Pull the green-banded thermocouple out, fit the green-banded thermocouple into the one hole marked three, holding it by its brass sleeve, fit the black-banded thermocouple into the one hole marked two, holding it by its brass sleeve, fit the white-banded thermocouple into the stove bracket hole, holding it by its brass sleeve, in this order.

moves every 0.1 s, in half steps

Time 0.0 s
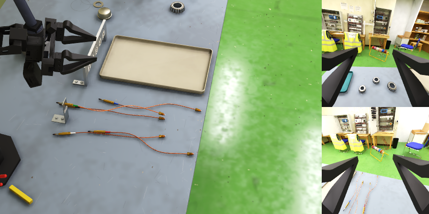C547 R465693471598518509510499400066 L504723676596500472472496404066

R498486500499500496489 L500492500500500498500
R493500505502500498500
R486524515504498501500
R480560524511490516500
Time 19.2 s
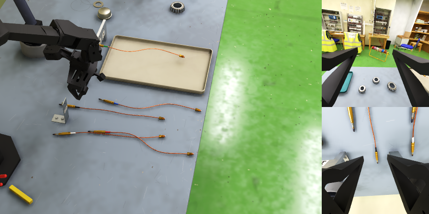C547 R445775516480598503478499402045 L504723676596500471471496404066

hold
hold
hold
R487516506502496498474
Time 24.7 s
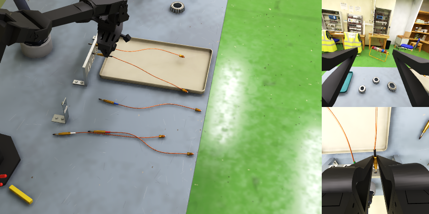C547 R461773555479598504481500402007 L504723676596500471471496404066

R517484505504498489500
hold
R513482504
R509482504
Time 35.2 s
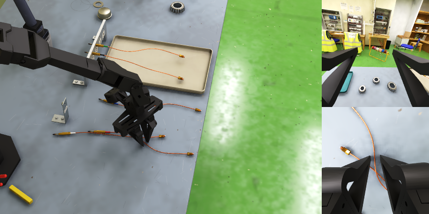C547 R492790484513598488430500428018 L504723676596500472472496404066

hold
hold
R505498493500502498482
hold
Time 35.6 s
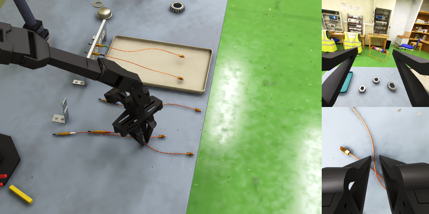C547 R492790484513598487430500428011 L504723676596500472472496404066

R507498495
hold
hold
hold
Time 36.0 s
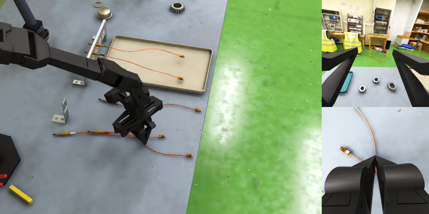C547 R492790484513598487430500428000 L504723676596500472472496404066

R513458502501500494500
R517424503502498491500
R506416487
R496424470502500491500
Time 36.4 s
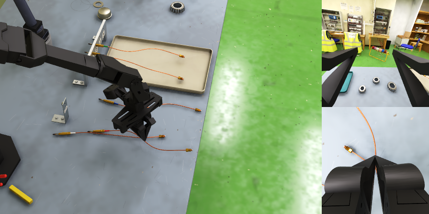C547 R491786484513598487431499428000 L504723676596500472472496404066

R490470459501502494500
R486516456500502498500
R493534471
R497534484499500496500
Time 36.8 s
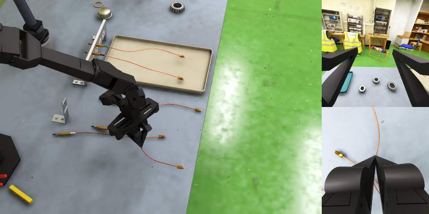C547 R489786479513598487430500428000 L504723676596500472472496404066

R501524494
R504510497500502498500
hold
hold
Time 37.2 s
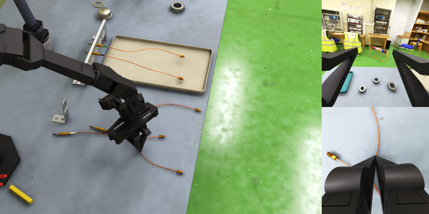C547 R488790478513598487431500428000 L504723676596500472472496404066

hold
R504494497500502498540
R504494497500502498540
R504494497500502498540
R504494497500500498540
R504494497500500498540
R504494497500500498540
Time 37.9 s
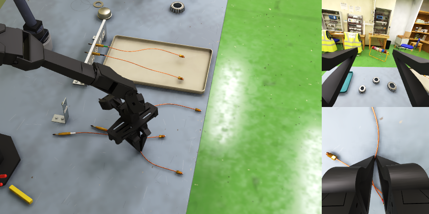C547 R488790478513598487430500428003 L504723676596500472472496404066

R508494501501500496538
hold
hold
hold
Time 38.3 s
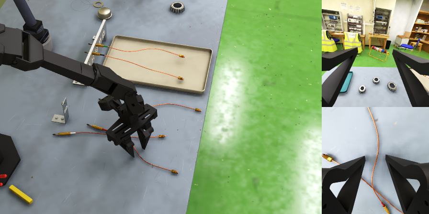C547 R487790476512598486430498429043 L504723676596500472472496404066

hold
hold
R512490512
R516460519502496491500
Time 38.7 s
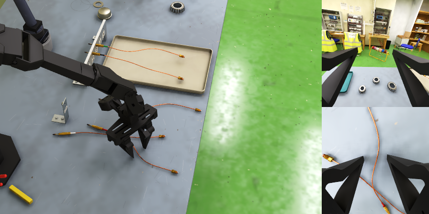C547 R488790476512598486430498429044 L504723676596500472472496404066

R514426530504492491500
R496400543509482496500
R471388552515470505500
R436406561522460520500
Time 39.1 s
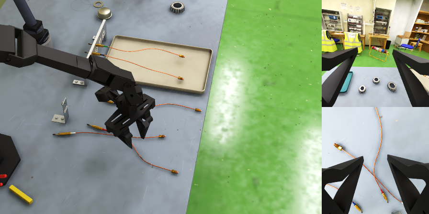C547 R485782481510599490435499424045 L504723676596500472472496404066

R410430565526452532500
R401454569527450536500
R399474568527454534500
R417500556519466525500
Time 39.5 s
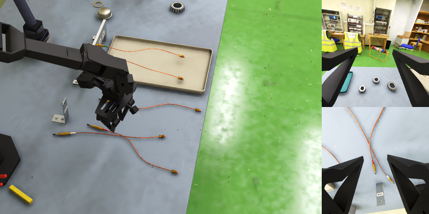C547 R470776490489599503458498409045 L504723676596500472472496404066

R441516542513480516500
R466516527
hold
hold
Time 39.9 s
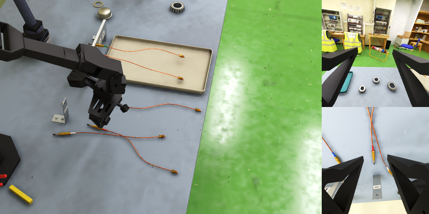C547 R463779494481598507465500406045 L504723676596500472472496404066

hold
R492514512502500498473
R483532517
R479544520500502498500
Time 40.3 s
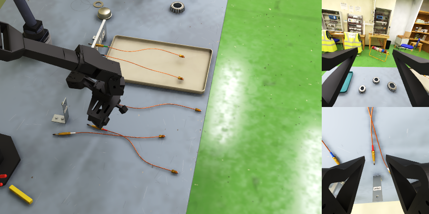C547 R461782495481598507465500406035 L504723676596500472472496404066

R479544520
R485540515500500500500
R490534512
R495522507
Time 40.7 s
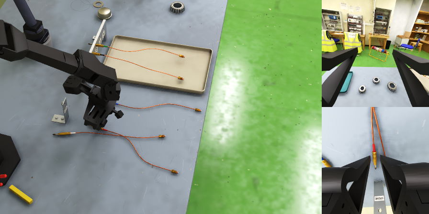C547 R459789497481598507465500407018 L504723676596500472472496404066

R497510507502498498500
hold
hold
R499504506502498498483
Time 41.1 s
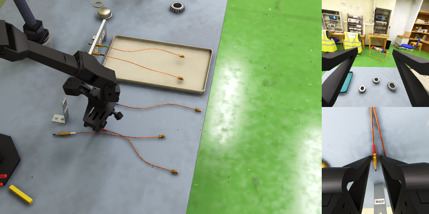C547 R458790497481598507464500407018 L504723676596500472472496404066

hold
hold
hold
hold
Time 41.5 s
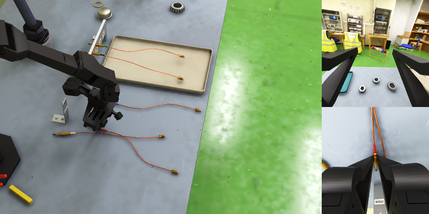C547 R458790497481598507464500407007 L504723676596500472472496404066

hold
hold
R511466506501500496500
R519432503502498491500
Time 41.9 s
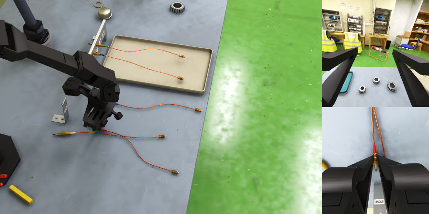C547 R458790497481598507465500407007 L504723676596500472472496404066

R519404490502490491500
R518396474502476489500
R503440451501458494500
R494490436500448498500
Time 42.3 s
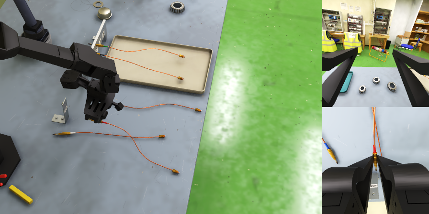C547 R459779494481598505476500403007 L504723676596500472472496404066

R494530446500458498500
R496550466
R499556486
R501548496500498500500
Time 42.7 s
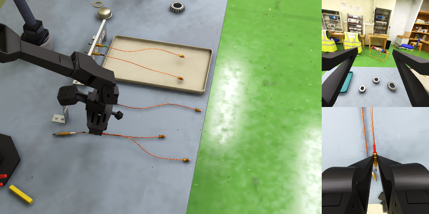C547 R457786488480598502494500400007 L504723676596500472472496404066

R504530497
hold
hold
hold
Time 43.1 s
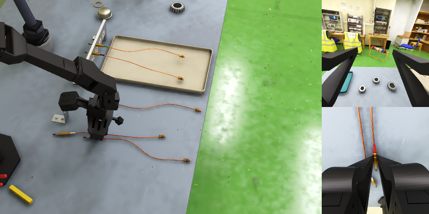C547 R457790488479598501494500400007 L504723676596500472472496404066

R504498497502500498519
hold
hold
hold
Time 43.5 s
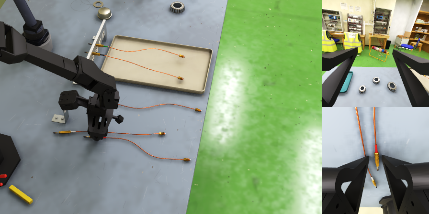C547 R458790489480598503495502400025 L504723676596500472472496404066

R503492485
R512466488497500496500
R514438489499500494500
R492420501501492494500
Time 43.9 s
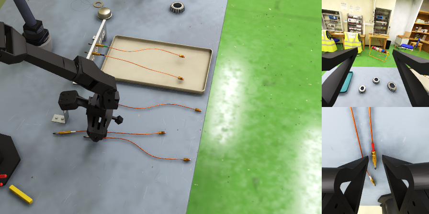C547 R457788488478598501495500400026 L504723676596500472472496404066

R462416513501484494500
R429432521501474496500
R410454529499470496500
R420476527501478496500
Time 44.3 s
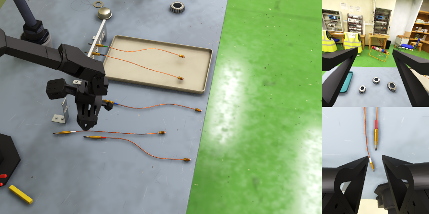C547 R449778490479598499504500400026 L504723676596500472472496404066

R441494521
R468500514503494495500
R485498509
hold
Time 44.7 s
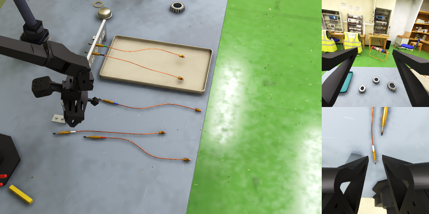C547 R441779492479598498510500401026 L504723676596500472472496404066

hold
hold
hold
hold
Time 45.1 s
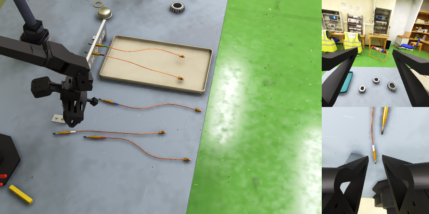C547 R441779492479598498510500401026 L504723676596500472472496404066

hold
R505506505500502510493
R505522507498504525500
R503538507498504533500
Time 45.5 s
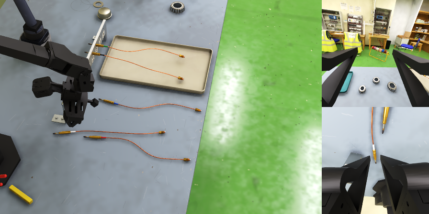C547 R440781493474597498510500400019 L504723676596500472472496404066

R499542504500504531500
R488542502500502520500
R480540500500502512500
R484528501501500504500
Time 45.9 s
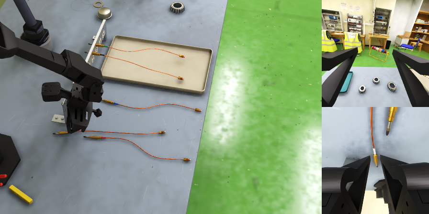C547 R438788493460592497508500400019 L504723676596500472472496404066

R488516500
hold
hold
R496504501500498500481
hold
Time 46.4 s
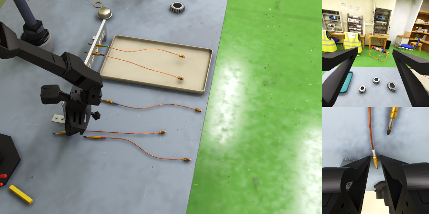C547 R437789493460591497508500400019 L504723676596500472472496404066

hold
R496504503
hold
hold
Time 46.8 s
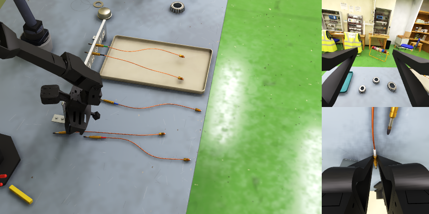C547 R437789493460591497508500400007 L504723676596500472472496404066

hold
hold
R509472504501500496500
R521438506501502494500
R532406510502506491500
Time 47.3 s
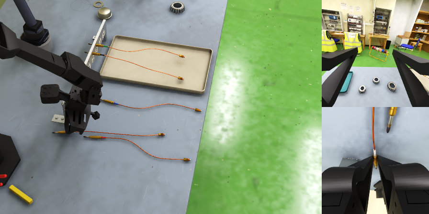C547 R437788493459591496508500400007 L504723676596500472472496404066

R546390520504512491500
R569410532505530495500
R590436544504544497500
R579456552506544497500
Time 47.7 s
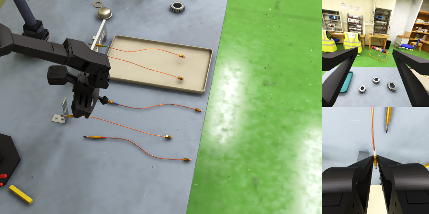C547 R445775497461592502495500400007 L504723676596500472472496404066

R546468552505532495500
R507478539
R480486526502506498500
R477490517
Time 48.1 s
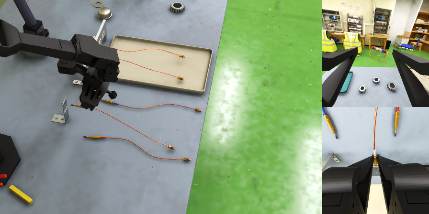C547 R449773502462592508481501402007 L504723676596500472472496404066

hold
hold
hold
hold
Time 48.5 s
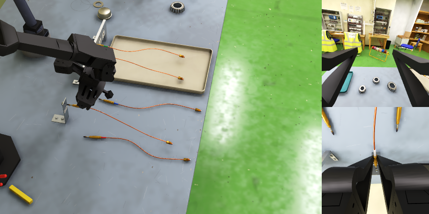C547 R447773503461592507481500402007 L504723676596500472472496404066

hold
hold
hold
hold
hold
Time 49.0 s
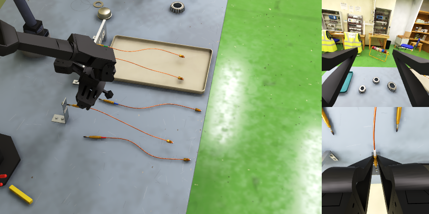C547 R447773503461592507481500402007 L504723676596500472472496404066

hold
R498484502504500497500
R496482503504498499500
R496482501
hold
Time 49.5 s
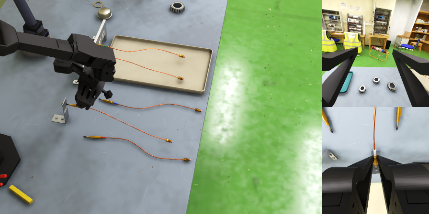C547 R446773503459591507482500402007 L504723676596500472472496404066

hold
R502484502
hold
R494486503502500498500
R487488505500502498500
R481488508501502496500
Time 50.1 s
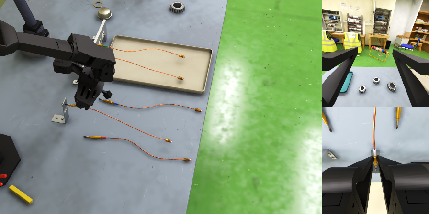C547 R446773503459591507482500402007 L504723676596500472472496404066

R481486510503500493500
R488486510505500493500
R493486507
hold
